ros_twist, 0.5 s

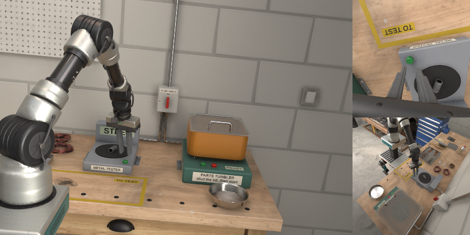R 571 -197 90, 25 -9 -96, 34 94 0, 26. Camera -882 -362 695, 96 -2 -29, 1 -100 10

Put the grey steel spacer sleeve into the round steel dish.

twist: {linear: {x: 0.126, y: 0.118, z: 0.030}, angular: {x: 0.00, y: 0.00, z: 0.03}}
gripper: {position: 0.052}
